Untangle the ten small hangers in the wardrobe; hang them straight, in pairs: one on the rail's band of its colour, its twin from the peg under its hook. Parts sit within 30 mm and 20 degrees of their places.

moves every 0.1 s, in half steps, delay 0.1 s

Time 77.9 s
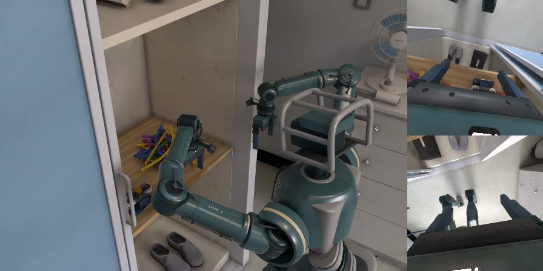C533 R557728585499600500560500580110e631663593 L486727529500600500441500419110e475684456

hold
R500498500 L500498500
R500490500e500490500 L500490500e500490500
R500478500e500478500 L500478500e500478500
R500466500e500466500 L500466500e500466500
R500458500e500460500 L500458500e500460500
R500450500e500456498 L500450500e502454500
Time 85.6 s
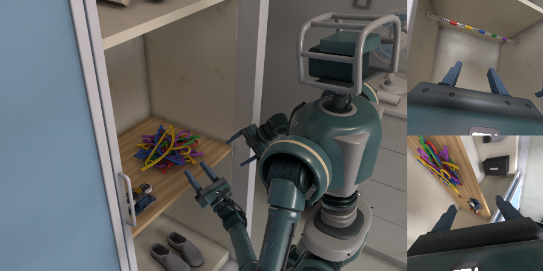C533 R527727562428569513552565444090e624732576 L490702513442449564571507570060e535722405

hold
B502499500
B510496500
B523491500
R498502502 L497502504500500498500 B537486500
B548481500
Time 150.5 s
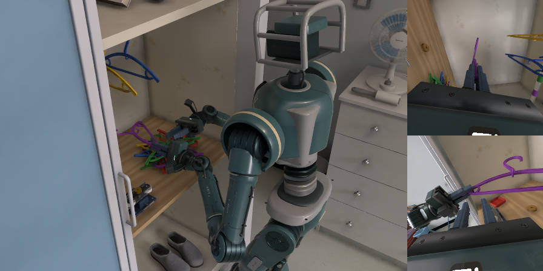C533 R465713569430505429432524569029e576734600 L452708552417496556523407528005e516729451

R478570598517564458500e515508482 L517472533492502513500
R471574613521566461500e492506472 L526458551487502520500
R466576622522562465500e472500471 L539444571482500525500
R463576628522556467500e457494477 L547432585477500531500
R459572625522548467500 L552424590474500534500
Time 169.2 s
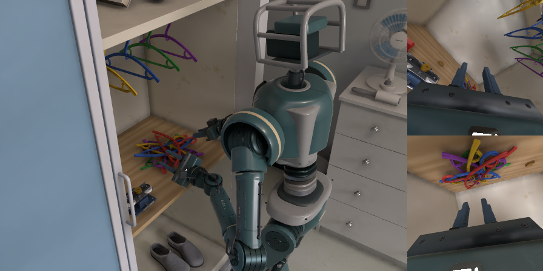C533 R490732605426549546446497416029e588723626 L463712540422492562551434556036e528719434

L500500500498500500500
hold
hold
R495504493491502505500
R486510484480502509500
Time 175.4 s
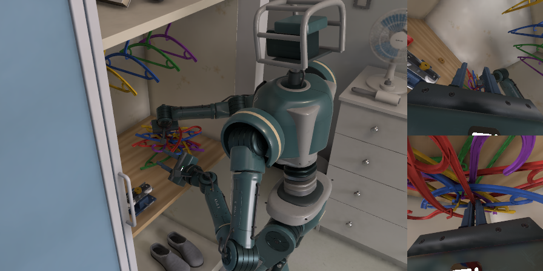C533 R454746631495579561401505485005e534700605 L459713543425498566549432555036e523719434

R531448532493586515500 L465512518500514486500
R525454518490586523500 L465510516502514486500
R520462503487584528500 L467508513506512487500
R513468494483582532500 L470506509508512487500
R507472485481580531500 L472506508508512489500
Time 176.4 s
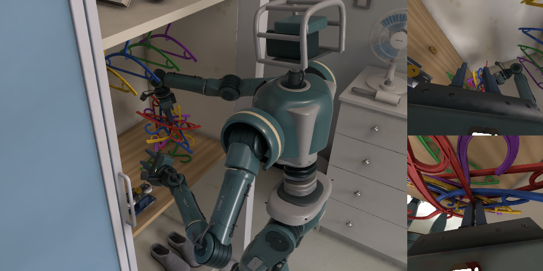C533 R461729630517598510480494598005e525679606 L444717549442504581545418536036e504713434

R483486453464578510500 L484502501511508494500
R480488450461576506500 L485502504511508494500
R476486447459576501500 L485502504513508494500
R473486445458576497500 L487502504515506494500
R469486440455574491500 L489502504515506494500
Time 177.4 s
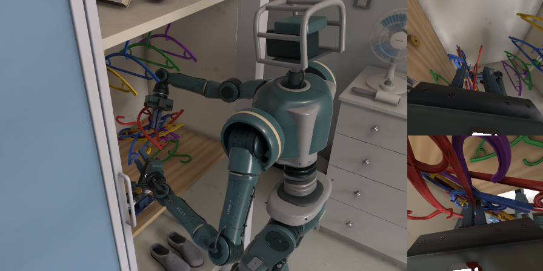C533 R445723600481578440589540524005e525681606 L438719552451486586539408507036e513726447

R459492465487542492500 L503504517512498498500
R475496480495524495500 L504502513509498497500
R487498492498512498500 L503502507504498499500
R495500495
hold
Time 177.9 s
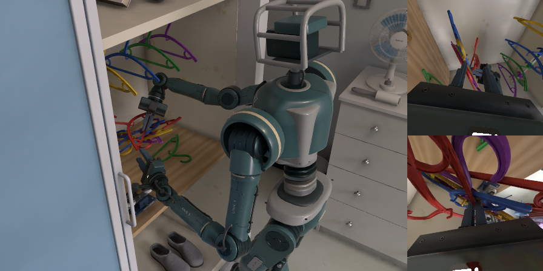C533 R437721593469574441593536495005e525685599 L439720555449480584537407500036e520732457

hold
hold
L497494506
L491490515498502500500
L481486527494502497500
L476486537
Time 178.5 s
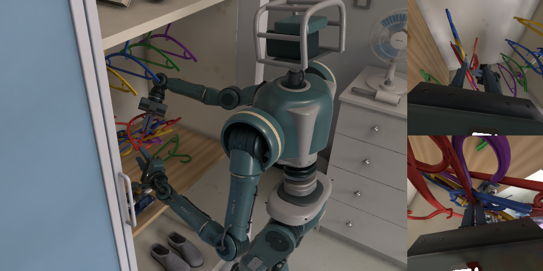C533 R437721593469574441593536495005e525686599 L438719556450481584537407501036e518732457

L475486540
L477490539498500500500
L485494528
R500498500 L491498515500500500464
L497498506
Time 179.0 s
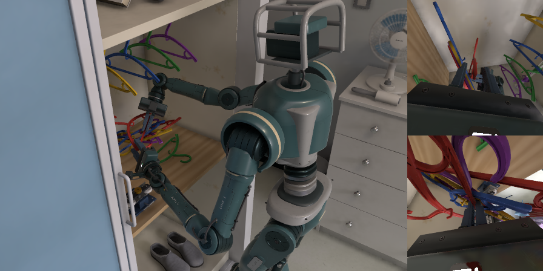C533 R437721593469574441593536495005e525686599 L432716566450484585536407503036e506731461

hold
L500500500
hold
hold
R500500500500502500516
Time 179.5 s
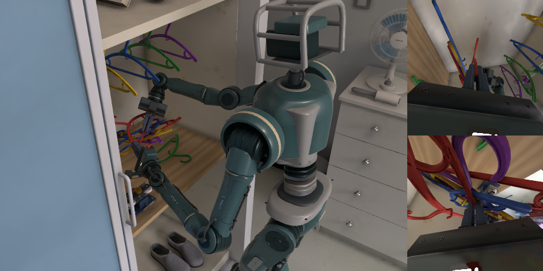C533 R437721593469574441593536495005e525686599 L432716566450483585536407503006e506731461

hold
L500500500
hold
R500500500500500500508
R502494502
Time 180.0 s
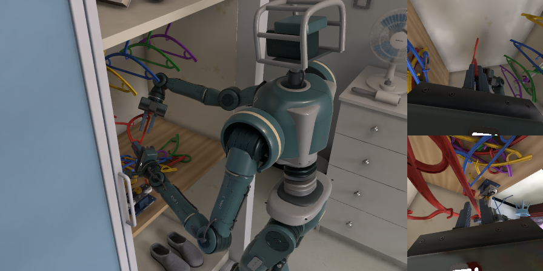C533 R437721593468574441593536495021e525686599 L432716566450483585536407503005e506731461

R505488505e505508509
R511476510e508512513
R515470519504498501500e509512518 L499496496498498502500
R519482542517498497500e508502524 L496486477495488515500
R523510567534498493500e510500528 L491472458491476529500
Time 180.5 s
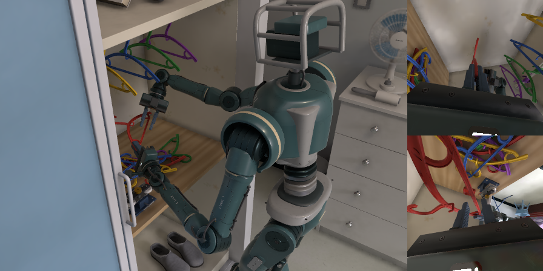C533 R439717595468575442593536495029e526688601 L432716566449484585536407503005e505731461

R526542585554498493500 L489454443487464540500
R531566592568498495500 L490440440482456548500
R541572586575498500500 L494430440482454548500
R548564575578498505500 L497422447483454542500
R560550556578496509500 L502416452486454538500
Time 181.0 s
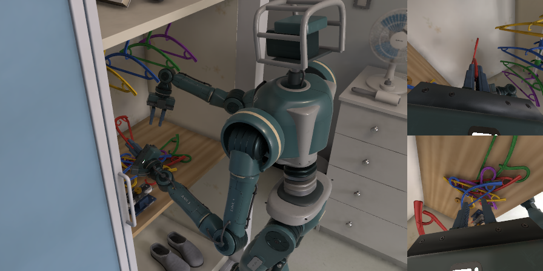C533 R447727615472594483594530513029e532697606 L429704553433472569561426529005e520735465

R570536540577492511500 L507410455486456536500
R583522526577488515500 L509400457486456536500
R593510513574486516500 L511390457486456536500
R601498500568480515500 L511384455486458534500
R606490495561474512500 L510380451482462534500
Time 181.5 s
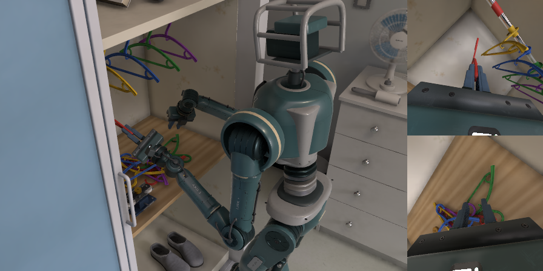C533 R466735625460581543589523539029e557722608 L431679541422455543562454563005e524737473

R610486496553468509500 L505376448479470531500
R609486502546462506500 L499378447475478530500
R595492512534458502500 L492390452469490525500
R578498519523458498500 L488408462470502521500
R552500519513468496500 L492436474477508515500
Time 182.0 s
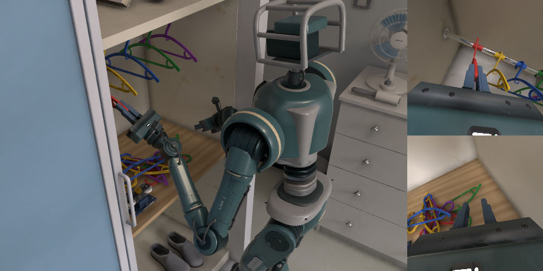C533 R494733624438554558571505571029e594727621 L432649528428441536554485583005e500726456

R528500515507480497500 L494464485485508508500
R511502510502490498500 L497484493
L496494497498502502500
R502500502500498500500
hold
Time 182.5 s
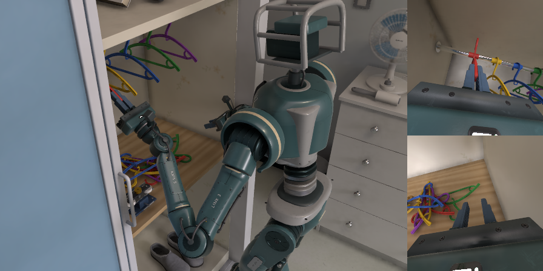C533 R502734626430552549557499582029e608720629 L431639525434441547559500581005e493713442

hold
L500500500
hold
L496496510
L490494521500498502500
L475494528
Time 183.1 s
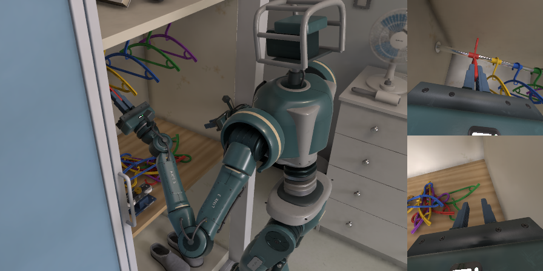C533 R502734627430551549557499582029e609720629 L430639525434441547559500581005e492713442

L462500532499498504500
L457514527
L462532520
L476544512
L489548506
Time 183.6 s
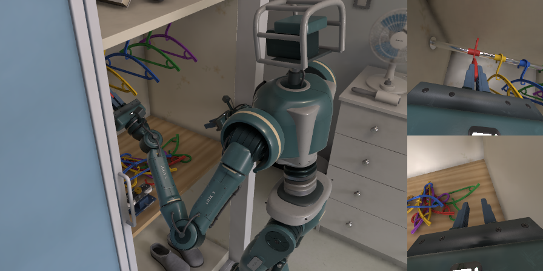C533 R502734627430552549557499582029e609720629 L422641532435440546557501582005e487717452

L496536501
L498522500500500500519
L500510500
hold
hold
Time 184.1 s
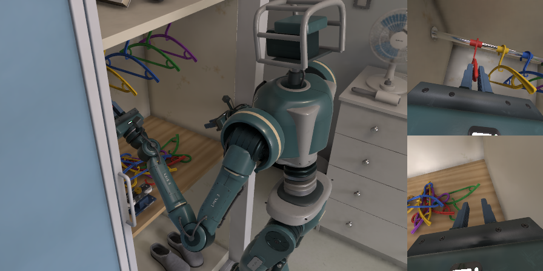C533 R502734627430551549557499582029e609720629 L420649533435440546557501582017e494724458

L500500498500500498512
L503504496
L509508493500500500500
L518516487
L528524480
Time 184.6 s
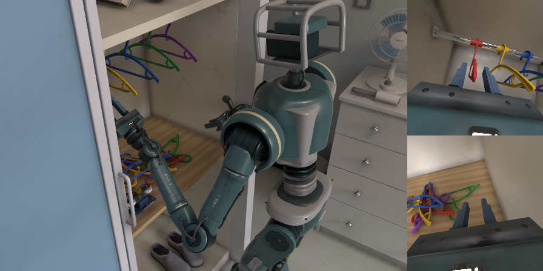C533 R502734627430551549557499582029e609720629 L421650532434441546557501582036e495724457

R498500498 L536534476
R491504490502502498500 L543544475500502498500
R465516464509508497500e441538464 L539558486502508488500
R438528433513514494500e398556432 L530568501506514479500
R419532414512514488500e372554414 L524574514506518475500
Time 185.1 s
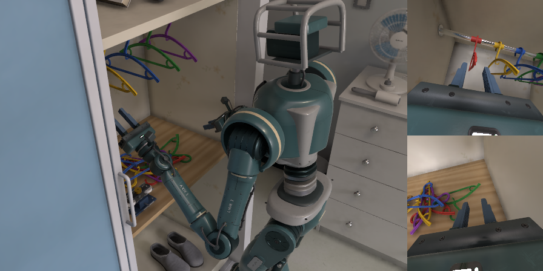C533 R499735624431551552559497581029e604723626 L430660527434443548559499581036e513732458

R411530410505510483500e367534411 L523574520507520473500
R405530415498504475500e369512420 L527576521505520470500
R397528422491496470500 L531578521505520468500
R390528431480484462500 L537582520506520466500
R388526443471474457500 L543586521506520464500
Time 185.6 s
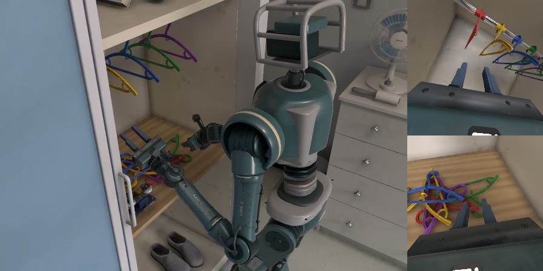C533 R475743602444560558562483577029e570730605 L437679531430458557569478569036e527732454

R394522464465460454500 L550584518504518462500
R403516484461448455500 L554580517502516462500
R419510509464438462500 L557574513500514462500
R435506526469430468500 L557568511500512464500
R455506539477432480500 L553556509499508467500
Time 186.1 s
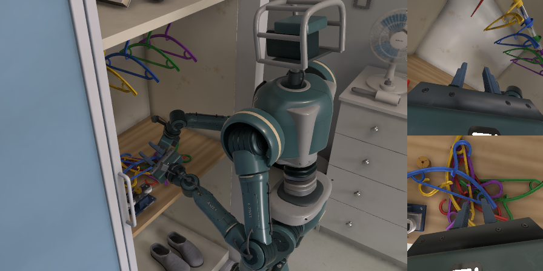C533 R449748595461590520522488597029e543714600 L450701536428480567567453558036e538726443

R470504544485442491500 L543544507501506472500
R484504538492460499500 L530528505499504480500
R492502525498476502500 L518516503500502488500
R496502512500488502500 L508508501499502494500
R499500506
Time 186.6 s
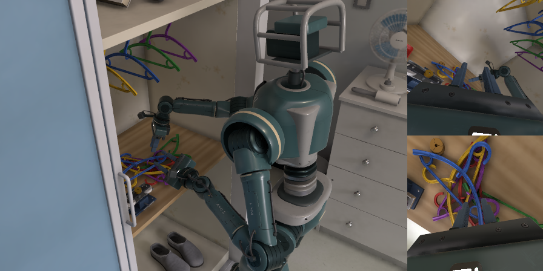C533 R442750604468595495478498597029e535702606 L459711537429496570558439555036e540720436

R499500504 L500500500
hold
hold
hold
R496510497502498502500
R492520497501498504500
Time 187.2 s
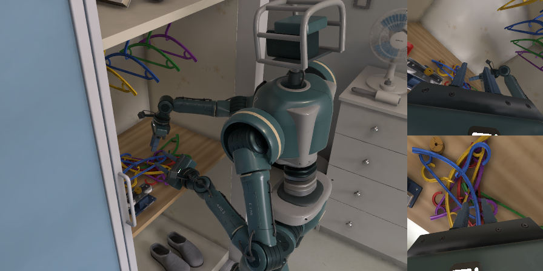C533 R442750605468594494476498597029e535702606 L460711537430497571557439554036e539720436

R489538494501496508500
R487548496502496511500
R490550498
R496540499
R500528500
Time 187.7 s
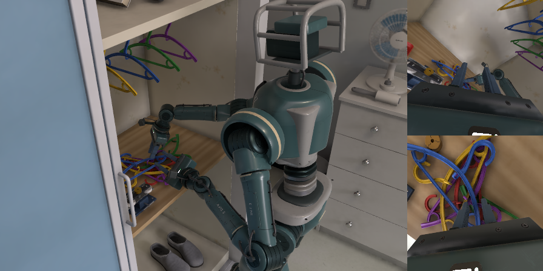C533 R439759604463593495473495596029e535704603 L460711537430497571557439554036e539720436

R502518500
R500508502
hold
hold
R500500500500500500472
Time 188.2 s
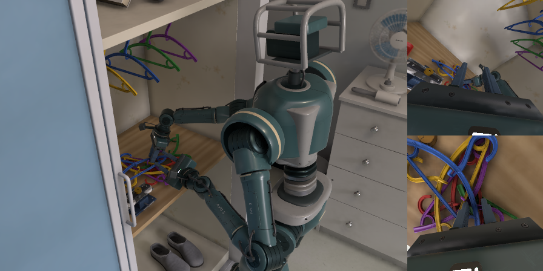C533 R439764604462592495473495596029e535703602 L460711537430497571557439554036e539720436

hold
hold
hold
R500500500
hold
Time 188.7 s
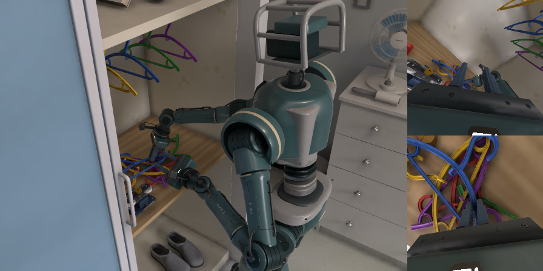C533 R439763604462592495473495596011e535703602 L460711537430497571557439554036e539720436

R500498500
R500492500
R500480500
R500466500
R500456500
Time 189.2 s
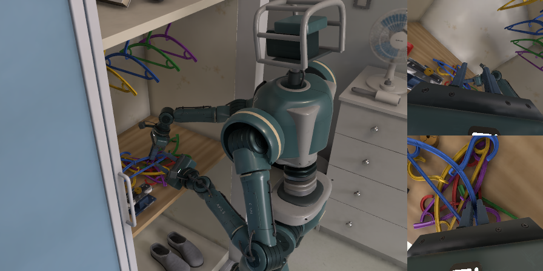C533 R439761604462593495473495596011e535704603 L460711537430497571557439554036e539720436

R500460500
R498470500
hold
R500496500
hold
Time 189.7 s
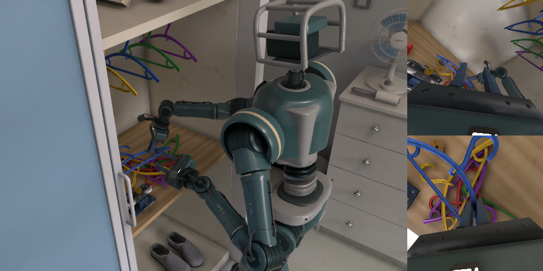C533 R439753604462593495473495596011e535703605 L460711537430497571557439554036e539720436

hold
R493494493501494506500 L498504498504500499500
R485486483502488514500 L497510495509500495500
R471474467502476525500 L493518493516502490500
R461460453502464535500 L492522487523504485500
R461444439502446539500 L493526479530506479500
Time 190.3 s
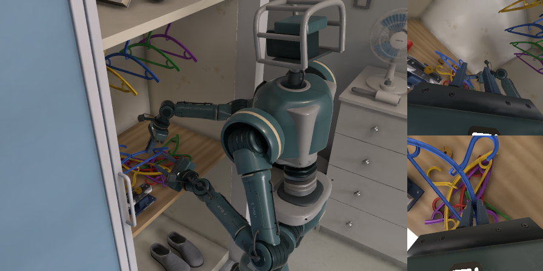C533 R436751601455589492465491593011e537705605 L459713536430495571555434550036e543721438

R470432436502430537500 L498524473533506473500
R485424441500422526500 L503516470530504468500
R502424452497422516500 L507508469526504468500
R516432466493432505500 L511502471519502469500
R524442480490444496500 L512496478514500474500
